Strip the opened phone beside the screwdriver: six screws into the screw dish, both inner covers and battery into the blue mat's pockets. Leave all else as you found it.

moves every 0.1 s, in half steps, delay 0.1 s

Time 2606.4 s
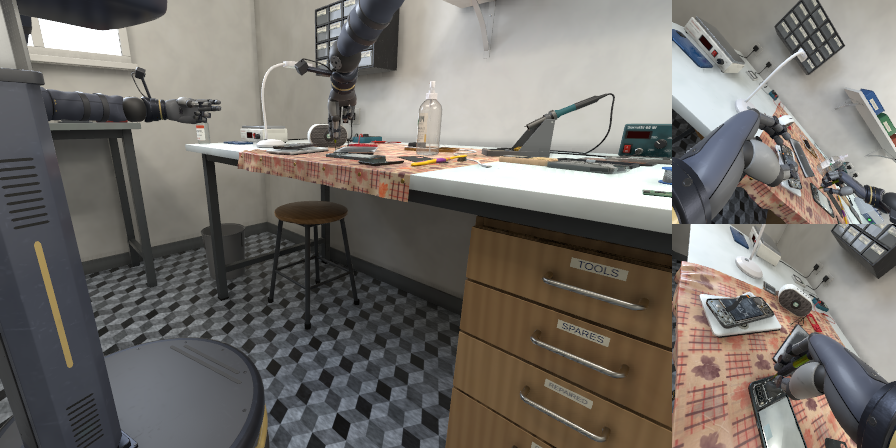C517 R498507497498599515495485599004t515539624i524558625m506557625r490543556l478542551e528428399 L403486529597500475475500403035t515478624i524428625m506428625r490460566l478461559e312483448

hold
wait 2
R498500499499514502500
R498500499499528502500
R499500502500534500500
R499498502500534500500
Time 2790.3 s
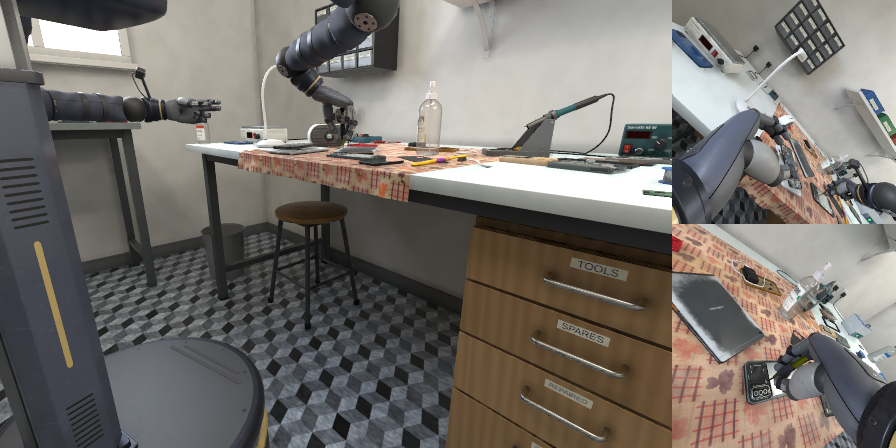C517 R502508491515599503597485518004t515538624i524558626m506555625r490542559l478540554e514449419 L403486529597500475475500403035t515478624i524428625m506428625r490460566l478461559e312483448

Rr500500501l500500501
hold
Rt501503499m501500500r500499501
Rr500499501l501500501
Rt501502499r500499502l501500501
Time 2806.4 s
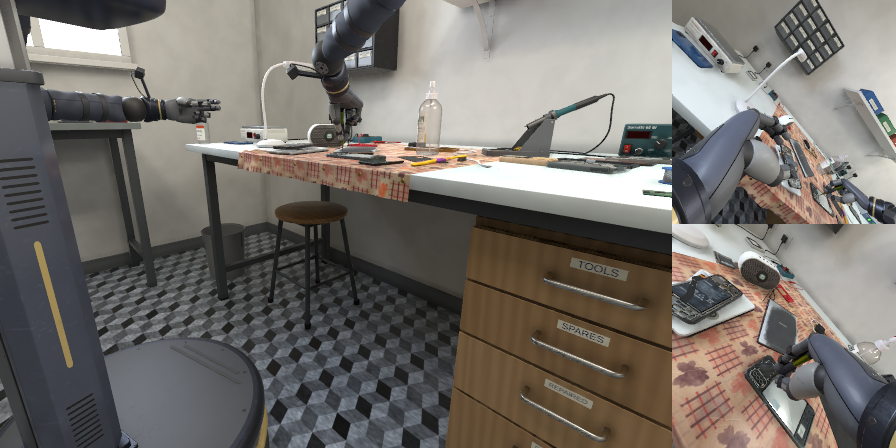C517 R503508490505599516534484593000t515540623i524558626m506551624r490543556l478541551e527434394 L403486529597500475475500403035t515478624i524428625m506428625r490460566l478461559e312483448

R504518498496476502500
R502518497496474502500t502513495i497485494m500499500e504482500
R503518495497476501500e504482500
R502518497497486501500t504513495i496484493e502494501
Ri495483492e500502504
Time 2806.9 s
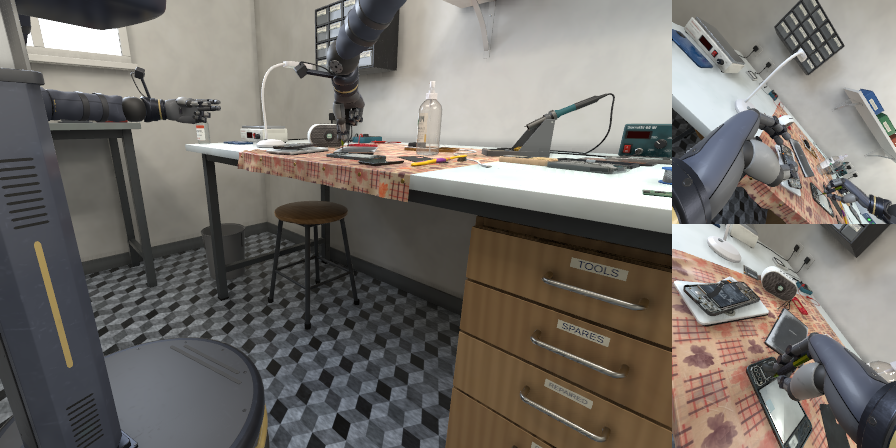C517 R503508490501599516513484598000t511542622i525557626m506551624r490543556l478541551e529429392 L403486529597500475475500403035t515478624i524428625m506428625r490460566l478461559e312483448

R500518496
Rt505514495i496485494
hold
hold
Rt506514495i495483493
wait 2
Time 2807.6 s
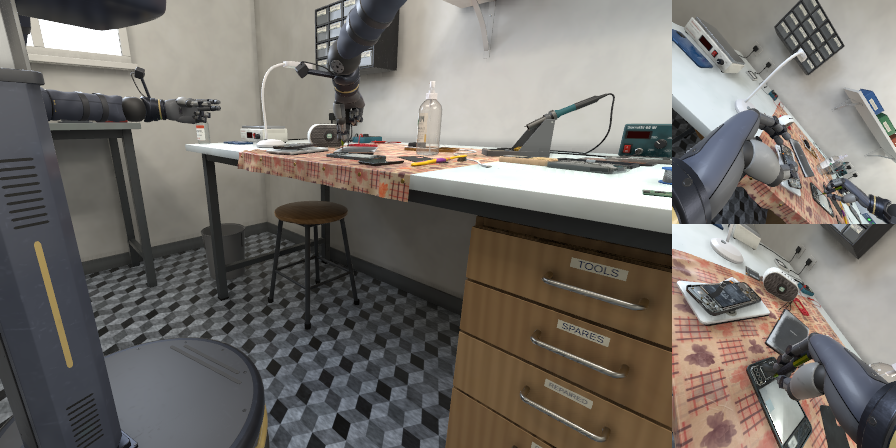C517 R503508490501599516512484598000t511542623i525557626m506551625r490543556l478541551e529429392 L403486529597500475475500403035t515478624i524428625m506428625r490460566l478461559e312483448

hold
Rt503507498i498491497m500499500
Rt500499500i500499500m501500500
Rt500498500i500501500m500502500
Rt500497500i499503500m500503500
Rt500497500i499503499m500505500
Rt501492501i500506499m500513501r500499502l500499501
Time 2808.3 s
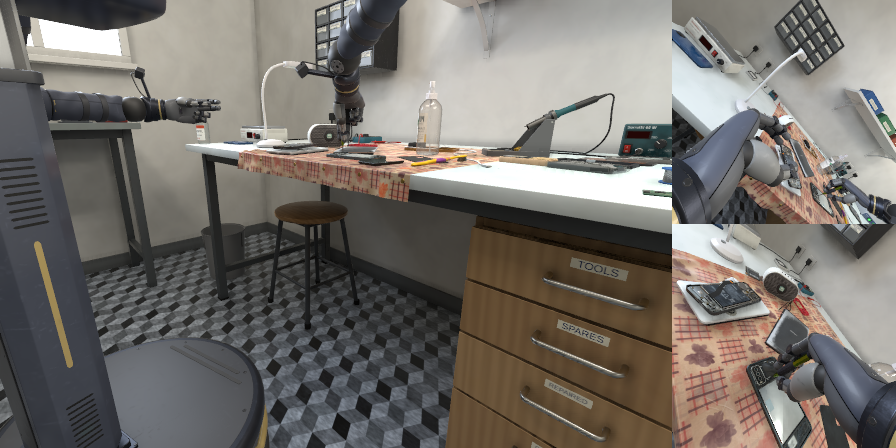C517 R503508490501599516512484598003t511539623i525561626m505552624r490543556l478541551e529429392 L403486529597500475475500403035t515478624i524428625m506428625r490460566l478461559e312483448

Rt502491501i499507499m500516501r500499504l500499504
Rt503492501i499505499m501516501l500499503
Ri499501500m501506501r500499506l501499506
Rm501500500
Rt501499500i500498500m500497500r500499505
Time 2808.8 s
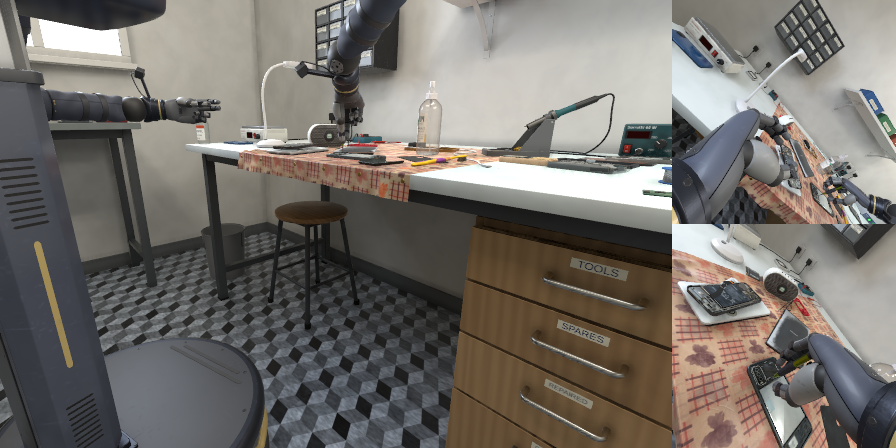C517 R503508490501599516512484598024t514529624i524567625m506569625r490541562l479540556e529429392 L403486529597500475475500403035t515478624i524428625m506428625r490460566l478461559e312483448

Rm500497500r500500502l500500502
R501516498i500499500r500500502
R501514498
R501512498497508501500
R502510501497526501500
R499510502499546502500
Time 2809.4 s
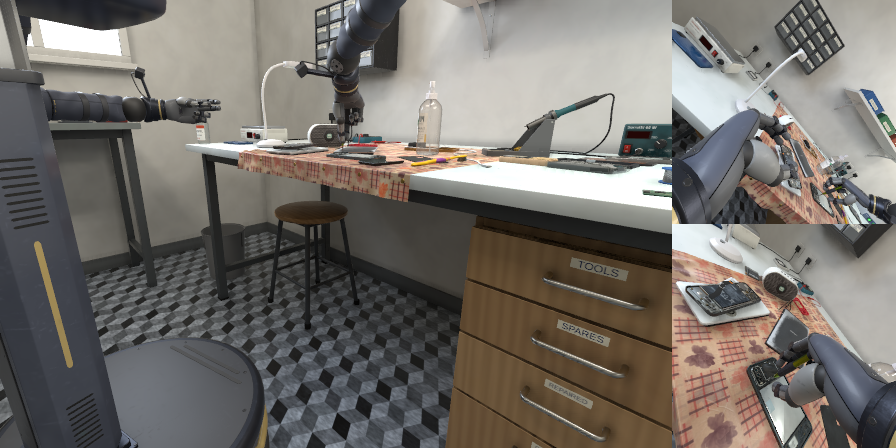C517 R503508490501599516514484598022t515528624i524566625m506566625r490541566l478540559e529429392 L403486529597500475475500403035t515478624i524428625m506428625r490460566l478461559e312483448

R494512501500562500500e485540531
R494512501498572499500
R494510501497576501500
R497510501497576501500
R497512501498576499500e462544571
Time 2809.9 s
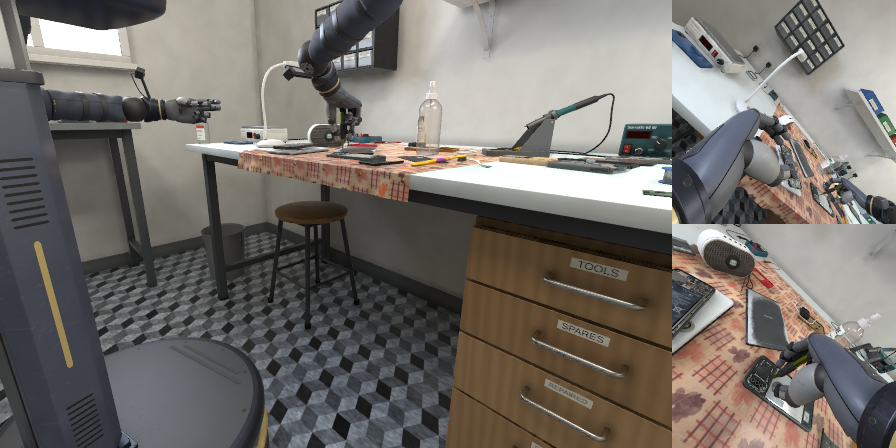C517 R503508491509599513566485574022t515528624i524566625m506566625r490541566l478540559e525439401 L403486529597500475475500403035t515478624i524428625m506428625r490460566l478461559e312483448

R497512501498576499500e458538573
R496510502497576501500
R496510502497568501500
R498510503497556501500
R500510500497536501500
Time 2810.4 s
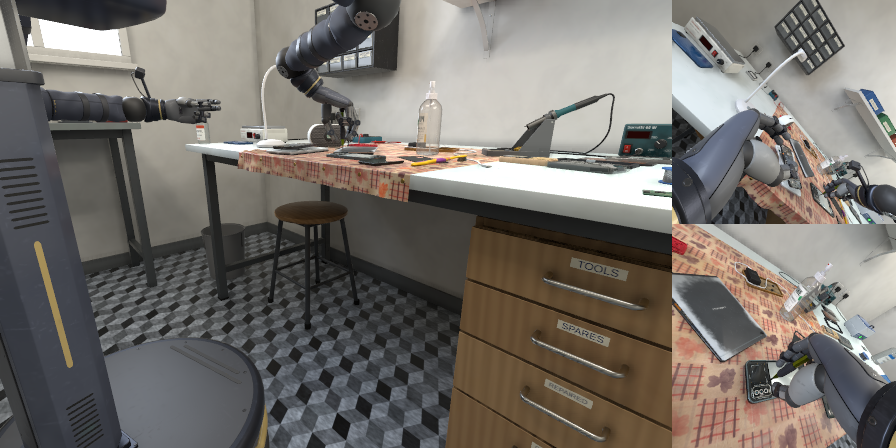C517 R502508491515599504598485515022t515528624i524566625m506566625r490541566l478540559e513449419 L403486529597500476476500403035t515478624i524428625m506428625r490460566l478461559e312483448

R499510497498516499500
R499510497
R498510499499500502500
hold
hold
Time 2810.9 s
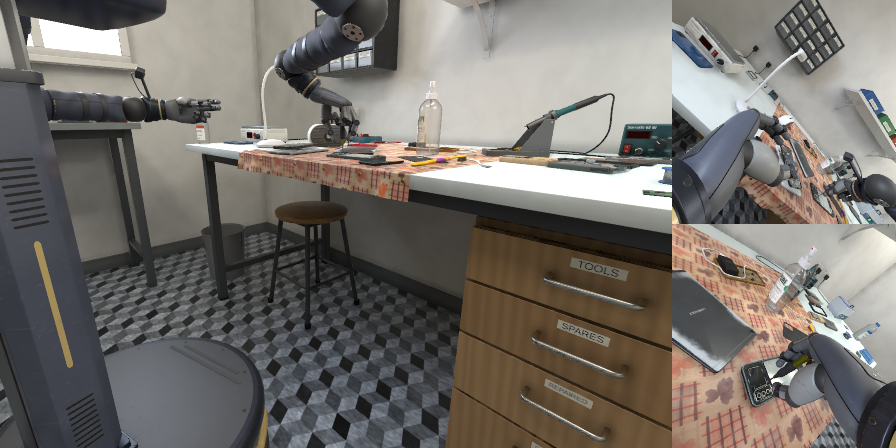C517 R502508491515599501599485498022t515528624i524566625m506566625r490541566l478540559e510452423 L403486529597500475475500403035t515478624i524428625m506428625r490460566l478461559e312483448

R501510498
hold
hold
hold
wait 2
R500510500t500503500i500496500m500496500
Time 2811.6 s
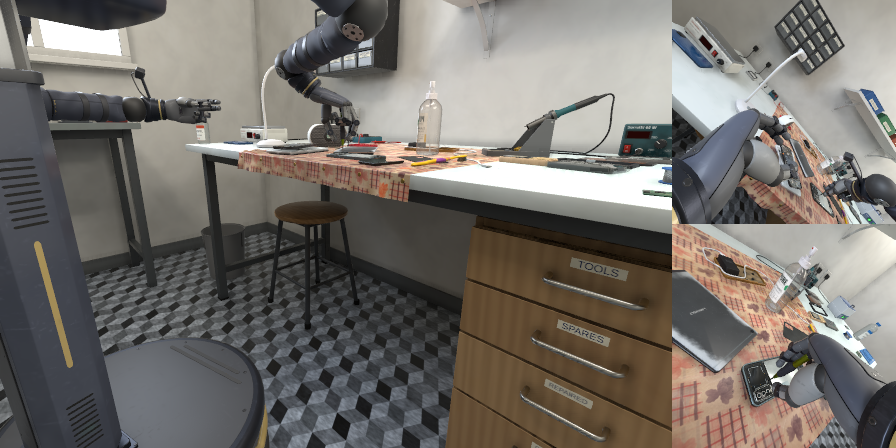C517 R502508491515599501599485498022t515528624i524566625m506566625r490541566l478540559e510452423 L403486529597500475475500403035t515478624i524428625m506428625r490460566l478461559e312483448

Rt500504500i500495500m500495500
Ri500495500m500495500
Rt500503500i500495500m500495500
Rt500503500i500495500m500495500
Rt500503500i500494500m500495500
